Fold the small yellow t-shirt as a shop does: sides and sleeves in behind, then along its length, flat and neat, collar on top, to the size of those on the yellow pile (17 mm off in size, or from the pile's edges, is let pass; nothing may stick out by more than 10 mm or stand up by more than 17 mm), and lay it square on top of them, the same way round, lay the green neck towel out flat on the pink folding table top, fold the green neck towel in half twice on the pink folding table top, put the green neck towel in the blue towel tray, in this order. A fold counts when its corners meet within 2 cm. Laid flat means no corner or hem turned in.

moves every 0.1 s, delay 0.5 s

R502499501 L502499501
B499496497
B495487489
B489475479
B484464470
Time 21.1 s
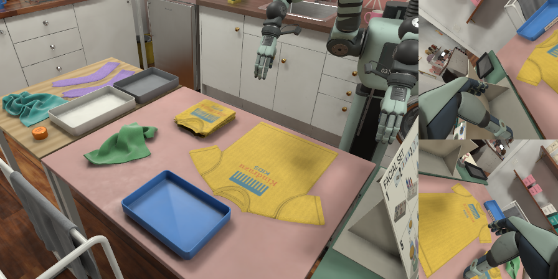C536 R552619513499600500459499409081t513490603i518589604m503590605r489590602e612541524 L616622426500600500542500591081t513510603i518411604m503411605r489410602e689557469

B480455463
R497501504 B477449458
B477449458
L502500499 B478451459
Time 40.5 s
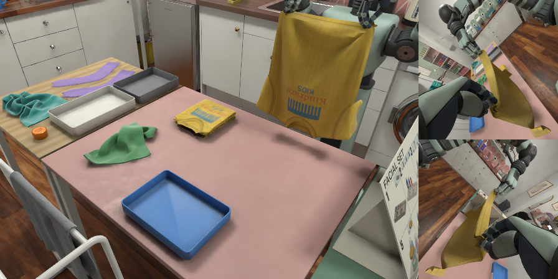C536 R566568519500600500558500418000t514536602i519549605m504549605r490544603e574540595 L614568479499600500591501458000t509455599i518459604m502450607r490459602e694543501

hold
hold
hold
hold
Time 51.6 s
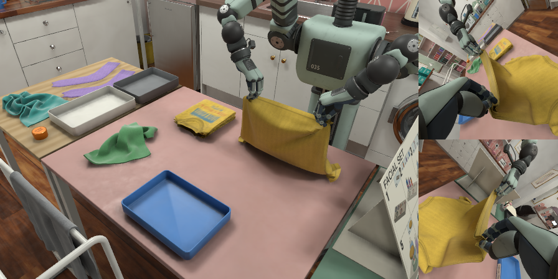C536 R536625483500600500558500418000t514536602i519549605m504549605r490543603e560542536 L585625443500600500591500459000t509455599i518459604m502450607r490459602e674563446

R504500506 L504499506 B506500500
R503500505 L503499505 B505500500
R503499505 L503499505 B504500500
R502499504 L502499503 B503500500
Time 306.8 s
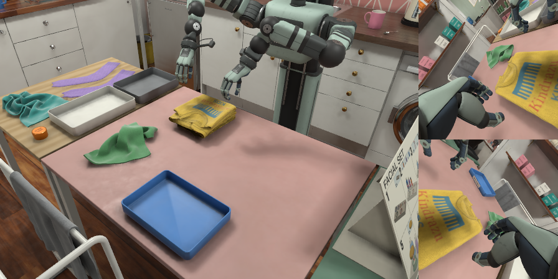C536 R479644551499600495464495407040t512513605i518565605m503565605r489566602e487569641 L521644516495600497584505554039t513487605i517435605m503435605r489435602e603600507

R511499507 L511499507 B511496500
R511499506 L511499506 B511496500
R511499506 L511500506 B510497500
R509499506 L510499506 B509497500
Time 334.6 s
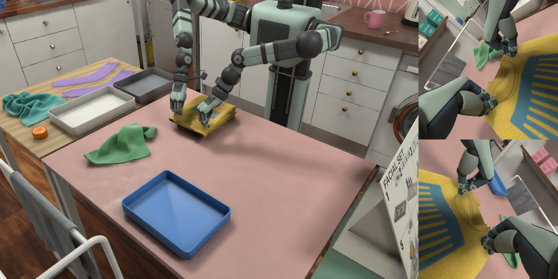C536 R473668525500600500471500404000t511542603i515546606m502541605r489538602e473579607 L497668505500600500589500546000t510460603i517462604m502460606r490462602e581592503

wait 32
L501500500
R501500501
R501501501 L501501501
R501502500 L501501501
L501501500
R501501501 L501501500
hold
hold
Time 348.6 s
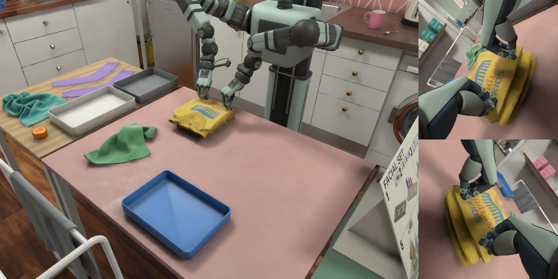C536 R498668555500600500472500404000t511542602i517538604m503542605r490538602e472574619 L521668536500600500589500546000t512461603i518458605m504461605r490462602e578584507

hold
R501496500t504512495i499491496m501495498 L501496500
R501492500t504510495i499492497m501496498 L501491500
R502489500t503506497i499496498m500498498r500502500 L502488501t502488494i498509496m500503498r500498500
R502488500t501499501i499500500m500499500r500504500 L502487501t501497499i499503498m500499499r500496500e505495498
R501488500t501490503i499508501m500505501r500507500 L501489501t501507501i500495500m500492501r500491500
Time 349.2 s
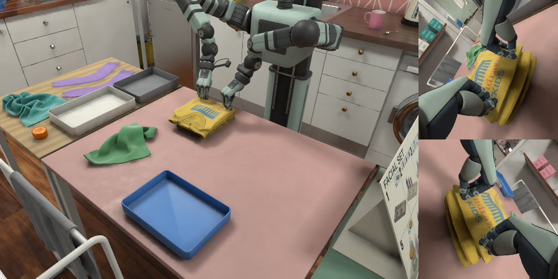C536 R498668555500600500472500404000t511542602i517538604m503542605r490538602e472574619 L521669536500600500589500546000t512461603i518458605m504461605r490462602e578584507

R500490500t502492503i500507501m500502501r500506500 L501491499t501504502i501499500m500495501r500495500
R499492499500501500500t502489502i500509501m500505500r500507500 L501492497500499500500t500507501i500497500m500493501r500493500
R496493498500502500500t502492502i500504501m500501500r500502500 L500492495500498501500t500503501i500499500m500498500r500497500
R492493497500503500500t502488502i500507501m500505500r500504500 L500493491501497501500t500506500i500495500m500495500r500495500
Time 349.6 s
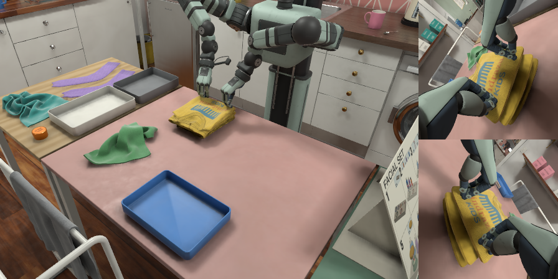C536 R498665555500600500472500404000t511542602i518538604m503543604r490539602e472572620 L521665536500600500589500546000t512461603i517457606m504461605r490461602e579582507

R489494496500505500500t501495501i500502500m500501500r500501500 L500494488501496500500t500501500i500499500m500499500r500499500
R486495495500506500500t500494500i500505500m500505500r500505500 L499494484500494500500t500504500i500496500m500496500r500497500
R484495494500506500500t500498500i500501500m500501500r500502500 L498495481500493500500t500501500i500499500m500499500r500499500
R482495493500507499500t500495500i500504500m500505500r500505500 L498496480500493500500t500504500i500496500m500496500r500496500
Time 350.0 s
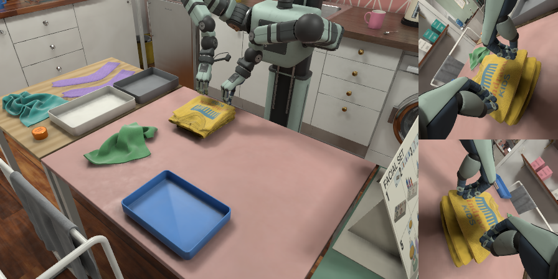C536 R497661554500600500470500405000t512535603i518546605m503547605r490547602e474568623 L521661535500600500588500547002t512468605i518454606m504453605r490453602e581580507

R481496493500508499500t500498500i500501500m500502500r500502500 L498496479500492501500t500501500i500499500m500499500r500499500
R482497493499508500500t500495500i500505500m500505500r500505500e498504498 L498497479501492501500t500504500i500496500m500496500r500496500
R483498493499507500500t500499500i500502500m500501500r500502500 L498498480501493501500t500501500i500499500m500499500r500499500
R484499492500507500500t500496500i500505500m500504500r500504500 L497499482500493500500t500504500i500496500m500496500r500496500
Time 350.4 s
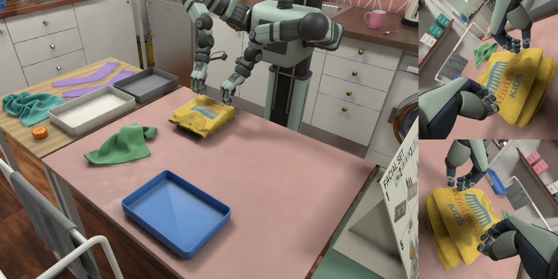C536 R491658552500600500462500407009t512529604i518550605m503550605r490550602e474568624 L520659528500600501584500554008t512471605i518450606m504450605r490450602e584578505

R485500492500508500500t500499500i500502500m500501500r500501500 L496500482500492500500t500501500i500499500m500499500r500499500
R485500492500508500500t500495500i500505500m500505500r500504500 L496500482500492501500t500504500i500496500m500496500r500496500e499507498
R485501492500508500500t500498500i500501500m500502500r500501500 L496501481500492501500t500501500i500499500m500499500r500499500
R486502492499508500500t500495500i500504500m500505500r500505500 L495502482500492501500t500504500i500496500m500497500r500496500
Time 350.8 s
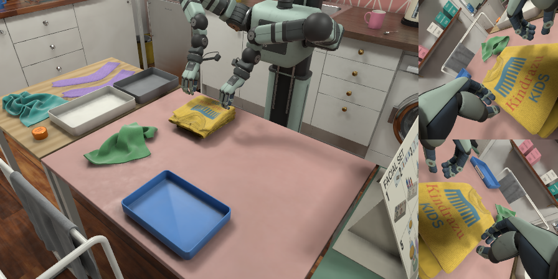C536 R482657549502600499452500412016t512525604i518554605m503554605r490554602e474568624 L518657519499600502577500564014t512474605i518447606m504447605r490447602e587579504

R487502492499507500500t500498500i500501500m500501500r500502500 L495503483500493501500t501501500i500499500m499500500r500499500
R488503493500506500500t501495500i500504500m500504500r500505500 L496503485500494500500t501504500i500496500m500496500r500496500
R490503493500505500500t501498500i500501500m500501500r500501500 L496503487500495500500t500501500i499500500m500499500r500499500
R492503494500504500500t500496500i500505500m500504500r500504500 L497503490500496501500t500504500i500497500m500496500r500497500
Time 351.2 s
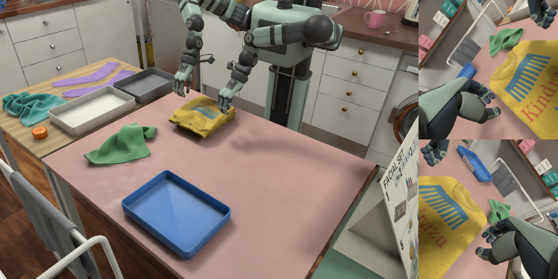C536 R476658545502600499443500418022t512522604i518557605m503557605r490557602e474569621 L516658512498600502570500572019t512476605i518445606m504445605r490444602e587580503

R495504496500503500500t500493500i500507500m500507500r500506500 L497504493t500506500i500494500m500494500r500494500
R497505497t500491500i500509500m500509500r500509500 L498506495500499500500t500510500i500491500m500491500r500491500
R498507497t500493500 L498508497t500510500i500491500m500491500r500491500
R500510498 L498510498
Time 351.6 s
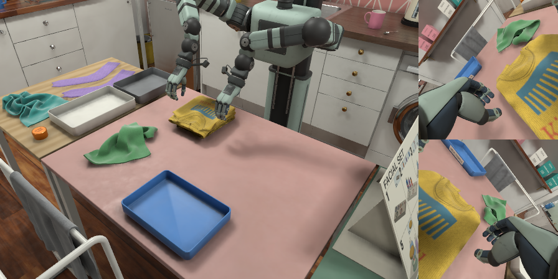C536 R469659541502600498434500425030t513518604i518560605m503561605r490561602e474570616 L513659504498600502561500579025t513479605i518442606m503442605r490441602e585582504

R500510498r500501500 L499511499
R500510498 L500511500
R501509499 L500510500
R502505499 L500506500
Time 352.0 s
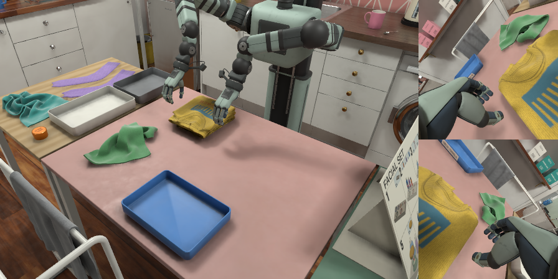C536 R467662539503600498432500426046t513510604i518569605m503569605r489569602e474572614 L512662501498600502560500580041t513488605i518434606m503433605r490433602e584584503

hold
hold
hold
L501499501
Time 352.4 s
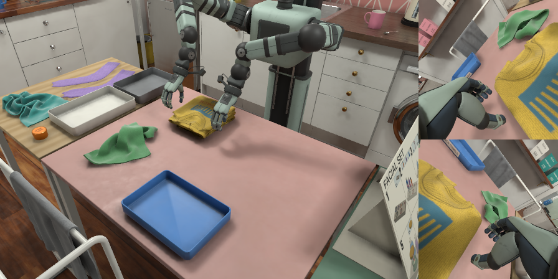C536 R467666539503600498432500426048t512509604i518570605m503570605r489570602e474574612 L511667501498600502560500580047t512491605i518431606m503431605r490430602e583586503

hold
R502499501
R504499501 L500499501
R504498501 L500499502
R504498500
R504499500 L500500502
R504500500 L499500502
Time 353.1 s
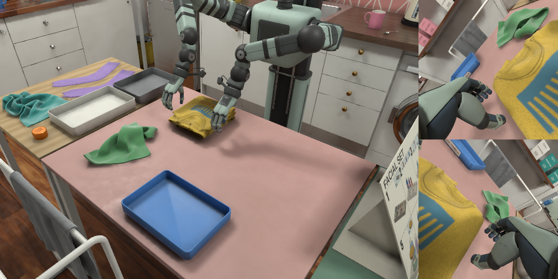C536 R467667538503600498432500426048t512509604i518570605m503570605r489570602e473575611 L511668501497600502560500580048t512491605i518431606m503431605r490430602e582587503

R504500500 L499500502
R504499499
R503499499 L500500502
R503499499 L499500502
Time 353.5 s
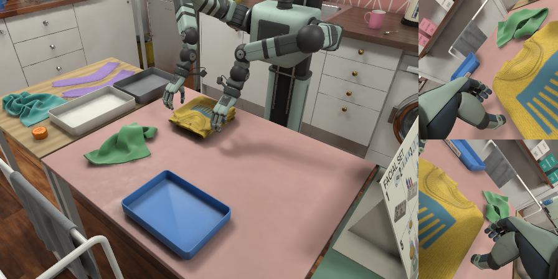C536 R468667538503600498432500426048t512509604i518570605m503570605r489570602e474574611 L510668501497600502560500580048t512491605i518431606m503431605r490430602e582587504

R503500499 L498500502
R503500499 L498500503
R504500498 L499500503
R504500498 L499500503
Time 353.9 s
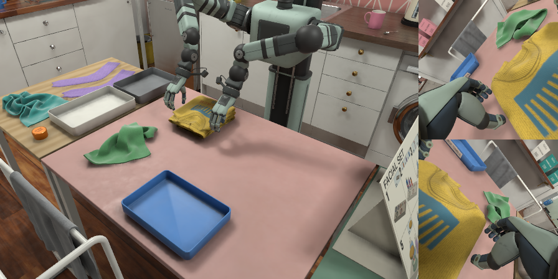C536 R469667538503600498432500426048t512509604i518570605m503570605r489570602e474574610 L510668502497600502560500580048t512491605i518431606m503431605r490430602e581587504

R504500498 L498501503
R503501498 L498501503
R503501499 L498501503
R504501499 L497501504
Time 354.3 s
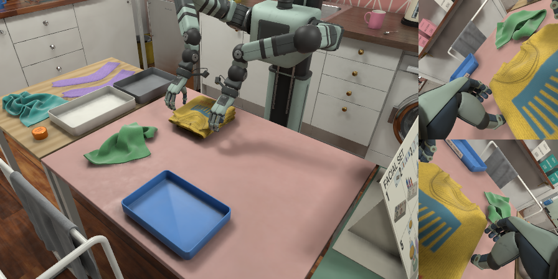C536 R470667537503600498432500426048t512509604i518570605m503570605r489570602e475574608 L508668503497600502560500580048t512491605i518431606m503431605r490430602e580588505

R505501498 L497501504
R504501498 L497500504e496506501
R504502498e498505497 L497501504
R504502498i499500500 L498502503i500499500
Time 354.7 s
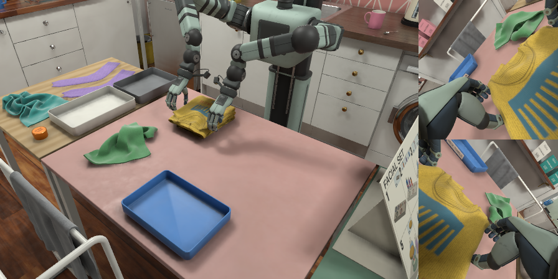C536 R471668536503600498432500426048t512509604i518570605m503570605r489570602e475574607 L507669504497600502560500580048t512491605i518431606m503431605r490430602e578588506

L499501503
L500500502
hold
R501500500
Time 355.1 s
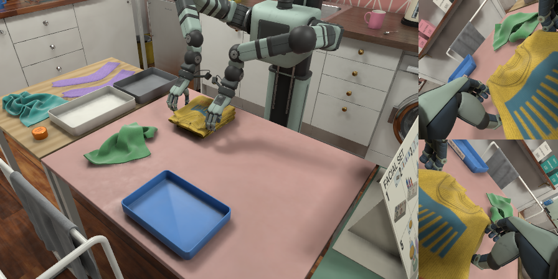C536 R473668535503600498432500426048t512509604i518570605m503570605r489570602e475575605 L505669505497600502560500580048t512491605i518431606m503431605r490430602e576590507

Rt501500501
R500500501i501500500 L502500500t501500500
R499500502 L504500498i501500500
R497500504t502501500 L505500497
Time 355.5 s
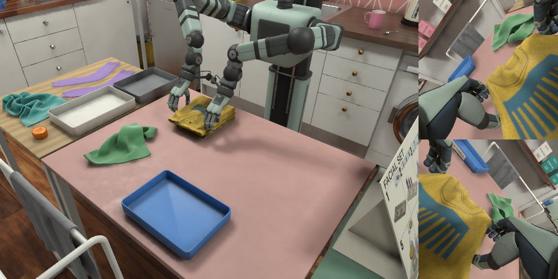C536 R473669535503600498432500426048t512509604i517570605m503570605r489570602e475575605 L505670506497600502560500580048t512491605i517430606m503431605r490430602e576590507

R497499504 L506500496i501500499
R497499504t500503500i500497500m500498500r500497500 L506499496
R496498504t500509499i500493500m500496500r500494500 L506498496
R496498504t500510499m501495500r500493500 L506498496i499500501
R496497505t500507499i500495499r500493500 L507498496i499500501
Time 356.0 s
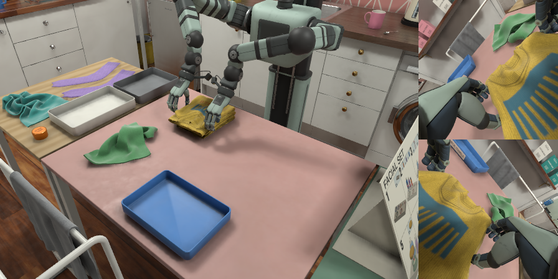C536 R473669535503600498432500426048t513509605i518569605m503570605r489570602e475576605 L505670505497600502560500580048t513491605i518430606m503431605r490430602e576590507

R497497504t499493500i500505500m500503500r500505500 L506497496
R497497504i500507500 L506496497
R497497504 L506496497
R498496503 L505496497
